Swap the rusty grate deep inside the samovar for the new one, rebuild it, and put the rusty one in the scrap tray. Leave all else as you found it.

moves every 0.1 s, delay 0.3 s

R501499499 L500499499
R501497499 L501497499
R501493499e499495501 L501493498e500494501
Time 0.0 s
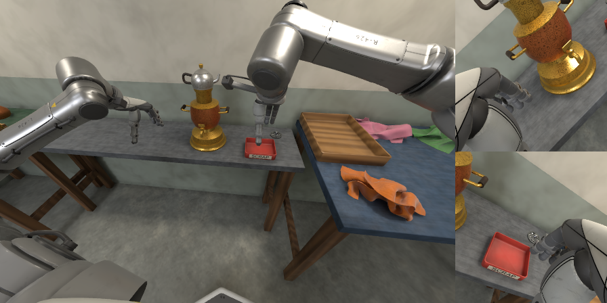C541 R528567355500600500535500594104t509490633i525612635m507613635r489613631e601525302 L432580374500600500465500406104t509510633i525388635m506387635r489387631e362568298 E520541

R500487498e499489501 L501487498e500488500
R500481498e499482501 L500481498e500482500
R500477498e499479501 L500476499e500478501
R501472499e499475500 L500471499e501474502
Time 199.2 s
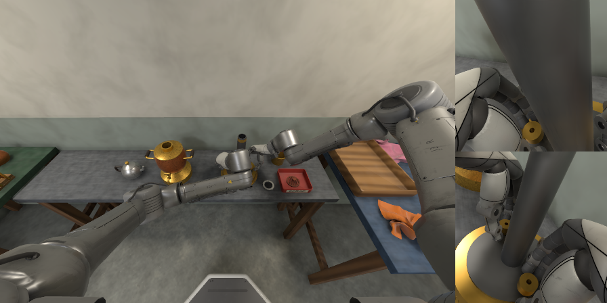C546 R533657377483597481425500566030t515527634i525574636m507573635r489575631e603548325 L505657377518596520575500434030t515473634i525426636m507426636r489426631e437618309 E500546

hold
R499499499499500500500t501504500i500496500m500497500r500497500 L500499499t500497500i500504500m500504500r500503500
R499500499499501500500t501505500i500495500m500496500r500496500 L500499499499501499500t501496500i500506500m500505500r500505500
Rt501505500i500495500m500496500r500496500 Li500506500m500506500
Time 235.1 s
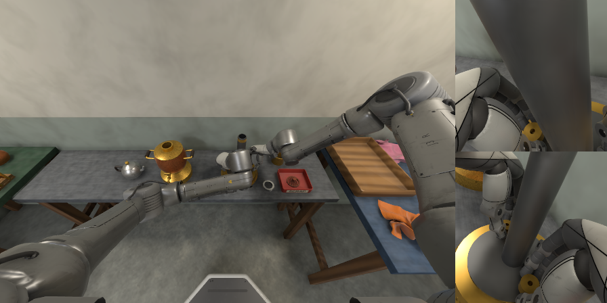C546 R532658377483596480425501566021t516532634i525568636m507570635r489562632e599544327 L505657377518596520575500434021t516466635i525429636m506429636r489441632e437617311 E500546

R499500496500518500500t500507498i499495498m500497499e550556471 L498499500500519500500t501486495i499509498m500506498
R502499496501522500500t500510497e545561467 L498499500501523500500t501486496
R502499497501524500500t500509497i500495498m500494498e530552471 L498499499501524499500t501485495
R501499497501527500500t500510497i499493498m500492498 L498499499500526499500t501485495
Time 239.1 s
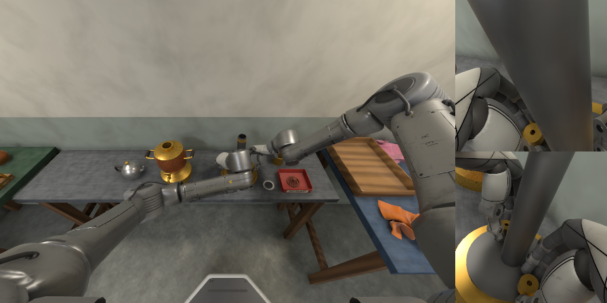C546 R532658377482596480425500566028t515530633i526573635m507575636r489570632e599544327 L505657377518596520575500434030t515472634i524426636m506426636r489426631e437617310 E500546

Rt500501501i499499501m500496500r500495500 Lt501496500i500504500m500504500r500502500
Rt501505500i499497500m500494499 L499499499500501500500t501494500i500506500m500505500r500504500
R500499499i499496500m500494500r500494500 Li500506500m500505500
Rt501506500i500495500m500495500r500494500 Lt501495500i500506500m500506500r500504500
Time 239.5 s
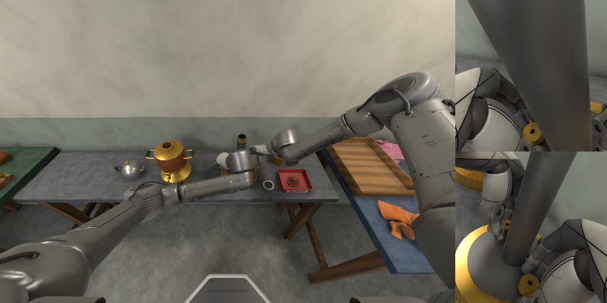C546 R532658377483596480425501566029t515528634i525573635m506574636r489573632e599544327 L505658377518596520575500434029t515472634i524427636m506427636r489426631e437617310 E500546

Rt501504500i500496500m500501500r500494500 Lt501496500i500501500m500506500r500504500
Rt500499500i500496500m500501499r500494500 Lt500498499i500503499m500501499r500505500
Rt500502499i500499500m500498499r500498500 Lt501492497i499506498m500502498r500506500
Rt501508498i500497499m500495499 Lt501489496i499508497
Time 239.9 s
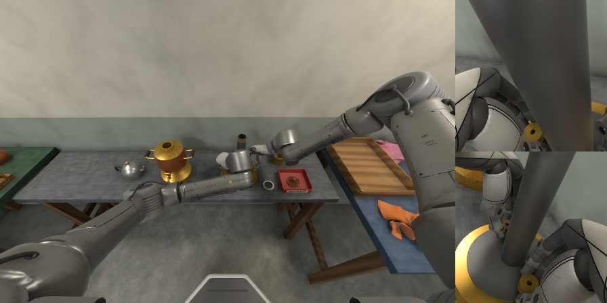C546 R533658377483596480425501566020t516533635i525569635m507569636r489564632e599544327 L505657377518596520575500433019t516467635i525432636m506432636r489432631e437617310 E500546

Rt501514496i499494498m500494499 Lt501489497m500503499
Rt501515496i499493498 Lt501490498i499508498m500504499
R498500497500505500500t501514496i499493498 L499499499500504499500t501490498
R497501496500513500500t501514496m500494498e539541480 L499499499500513499500t501489497
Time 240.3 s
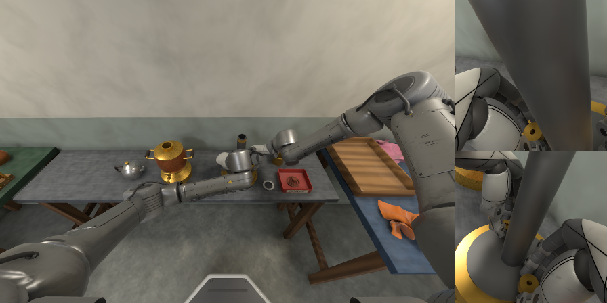C546 R532658377483596480425501566019t516534634i525568635m507569635r489562632e599544327 L505658377518596520575500433018t516466634i525432636m506432635r489437631e437617310 E500546

R499500495500520500500t501515496i499493498 L499499498500520500500t501489496
R501499496500523500500t501516495e541560467 L499499498500523500500t501489496i499509497e471490504
R501499497500524501500t501515495e527550472 L499499499500524500500t500489497m500504498
R499500496501530500500t501513496m499491497 L498499499500529499500t501488497i499511497m500506498
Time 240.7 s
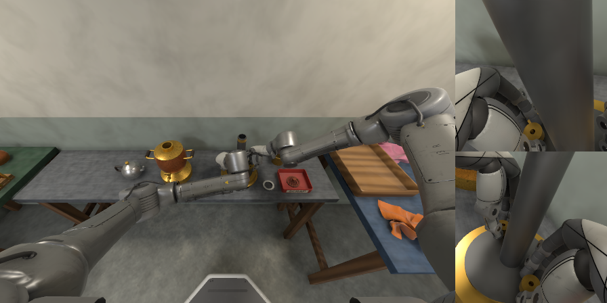C546 R532658377481597482436501577016t516535634i525566635m507569635r489562632e612557319 L505657377521596517563500423017t516465634i525432636m506432636r489438631e431616311 E500546

R499500495501543500500t501513496e507560474 L498499500500543499500t501487496e454475505
R499500495501556500500t501513496e492562480 L497499501500556499500t501487496i498511497
R498500495501561501500t500513496i499492497e474557492 L497499501500561499500t500487496
R498500496501558500500t500513496e464546502 L497499501499557499500t500488496
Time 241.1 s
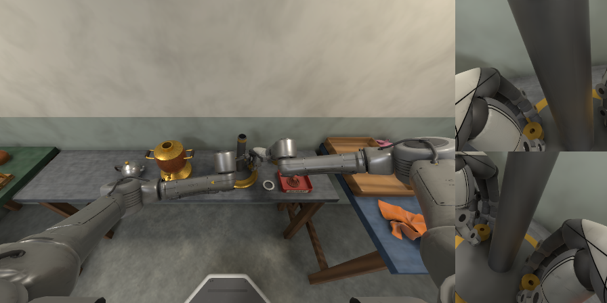C546 R532658376476597493475501597016t516537634i525567635m506570636r489562632e620579308 L505658377526596506524500403016t516464634i526433636m506432635r489438631e416609313 E500546

R498499496501547500500t500513496 L498499501499546499500t500488496
R499499497501536499500t500513496 L499499501500536499500t500488496
R499499497500532499500t500513496 L500499501500531499500t500488496
R499499497500527499500t500513496e470515507 L500498501500525499500t500488497
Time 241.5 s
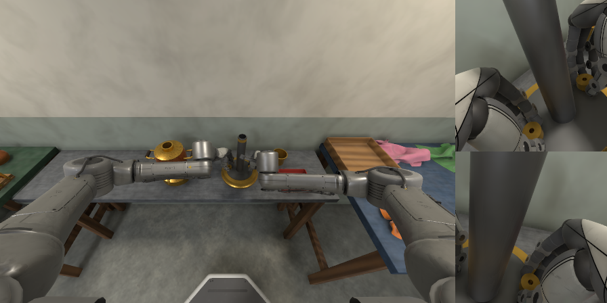C546 R532658376477596513550500586016t516536634i525567635m506570636r489562632e610598306 L505658377522596486449499414016t516464634i525432636m506432635r489438631e404589321 E500546

R500499497500515500500t500513496 L499498501500514500500t500488496
R500499498500505500500t500513496 Lt500487496
Rt500513496 Lt500487496
Rt500513496 Lt500487496
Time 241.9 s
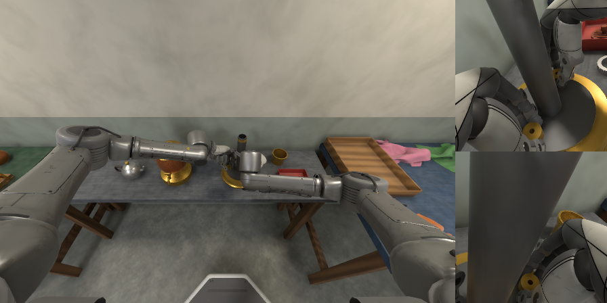C546 R532658376483596521576500565016t516536634i525567635m506569636r489562632e600604308 L505658377518596480423501436016t516465634i525433636m506432635r489438631e408574328 E500546

R500499497t500508498i499495499m500495498 Lt500492498i499506498m500503499
Rt500501500i500499500m500499500 L499498499500499500500t500499500i500501500m500501500
R499499497500499500500t500499500i500501500m500501500 L498498499500498500500t500501500i500499500m500499500r500499500
R499499497500497500500r500501500 L498498499500497500500
R500499497500492500500t500499500i500501500m500501500r500502500 L499499498500493500500t500501500i499500500m500499500r500498500
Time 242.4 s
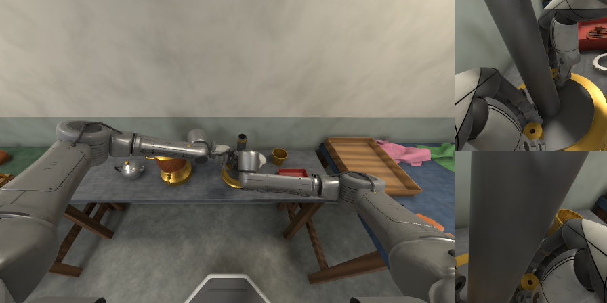C546 R532658376483596521577500563017t516536634i525568635m506570636r489562632e599604309 L505658377517596479422500437016t516465634i525432636m506432636r489438631e409571329 E500546

R500499499500481500500t500499500r500503500 L500500497500482500500t500501500i499500500r500498500
R501499499500471500500t499496499i500503499m500504499r500505500 L500500496500471501500t499504499i499497499m500496499r500495500
R501499499500465500500t499493500i499505499r500508500e533475496 L500500496500465500500t499506500i500495499m500494499r500491500
R501499501499457500500t499494500i499506499m500502499r500509500 L501500497500456500500i500495498m501495499r500491500
